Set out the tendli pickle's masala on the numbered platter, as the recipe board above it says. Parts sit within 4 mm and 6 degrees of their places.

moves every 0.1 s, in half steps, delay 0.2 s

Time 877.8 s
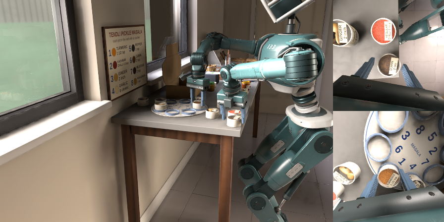C517 R535599594500600500435500576057e563528662 L568601539515597522582500443075e598533464

hold
hold
R500496500 L500498500500500500495
R500474500 L500484500
R504450501 L500470500
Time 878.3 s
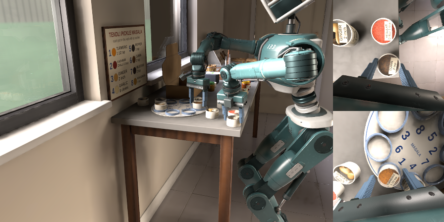C517 R535599594500600500435500576076e563528662 L568601539514597522582500443057e598533464

R519436505 L500462500
R534438513 L500462500
R554454520e519460531 L500462500
R569472525e520468537 L500462500
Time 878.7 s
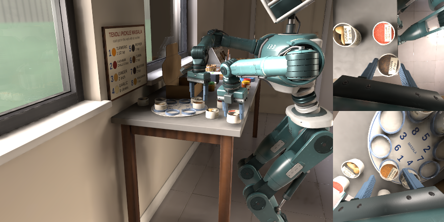C517 R535592595500600500435500576076e564524664 L568597539514597522582500443057e599532464

R577488528 L500462500
R577498528502500500500 L500462502
R577506528 L500462500
R573514527 L500466500
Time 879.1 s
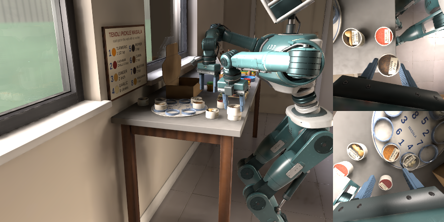C517 R550583599500600499435500576076e568517672 L568588539514597522582500443057e600531464

R556524519 L500478500
R534528513
R515524506
R504518501
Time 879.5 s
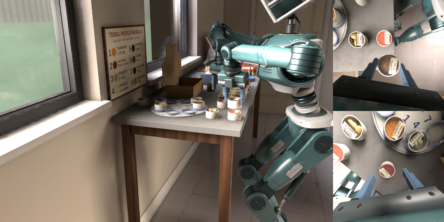C517 R565586605499600500435500576076e571516678 L568581539514597522582500443057e600529464

hold
hold
hold
R499522496
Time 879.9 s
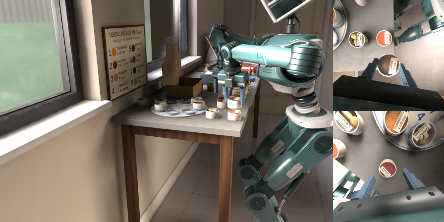C517 R567590605500600500435500576076e570518678 L568581539514597522582500443057e600529464

R499542492
R499550494
R499546496
R500536498
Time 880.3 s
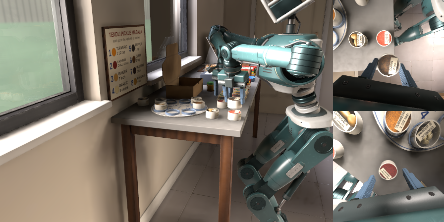C517 R566594605500600500435500576076e569520677 L568581539514597522582500443057e600529464

R498522498
R500510500
hold
hold
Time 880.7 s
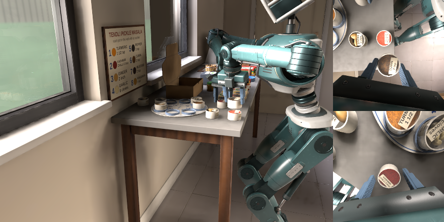C517 R566602604500600500435500576076e567525676 L568581539514597522582500443057e600529464

hold
R498498500500500500477
hold
R500500500
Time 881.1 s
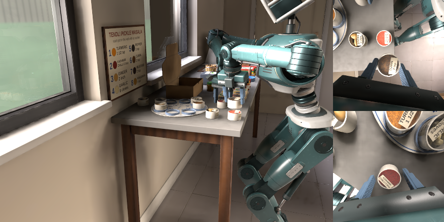C517 R566602604500600500435500576076e567525675 L568581539514597522582500443057e600529464

hold
hold
hold
R500486500500500500495 L489500510
R500462500500502500500e509472505 L470498527
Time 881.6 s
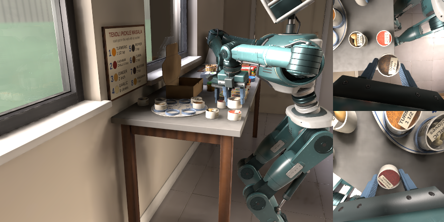C517 R566602604500600500435500576057e567525675 L568581539514597522582500443057e600529464

R489440506500510500500 L456498539e447462535
R469428511500518500500 L452498544
R448434516498524500500 L451498546
R429452522500524500500 L451498546
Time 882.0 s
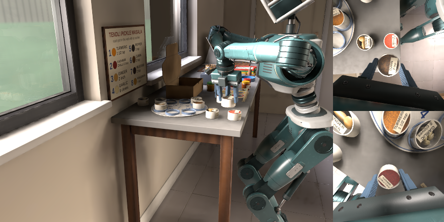C517 R565593605500600500439500579057e569520677 L561581545515597521582500443057e593525468

R417470525500524500500 L451500546
R411480526500526500500 L450500544
R411490528500526500500 L451498546
R411494528500524502500 L451498546
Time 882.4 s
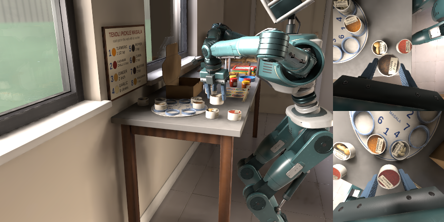C517 R549583610500600500455500589057e571517680 L551581555515597521582500443057e581520477

R409498529500524502500 L450500544e460488551
R409498529500526502500 L452500544e462490553
R409500529500526500500 L452502544e464496552
R409502527500524500500 L450504544e464502554
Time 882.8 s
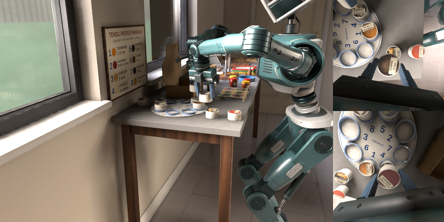C517 R530583616501600500472500596057e570519679 L540580565515597521582500443057e571518488

R411504526500524502500 L450506544e466502556
R413506526500526502500 L452508544e466510556
R427512522498526502500 L458516539e471514549
R448518516500526502500 L468524529
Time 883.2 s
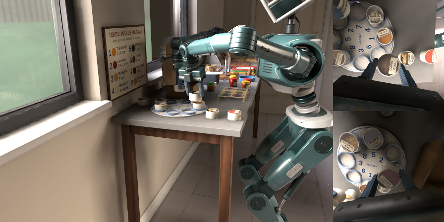C517 R513583622501600500488500599057e567523673 L531581573515597521582500443057e564517500

R469520509500520502500 L480526517
R486516502500510500500 L493520507
R498510500500504500500 L500512500
hold
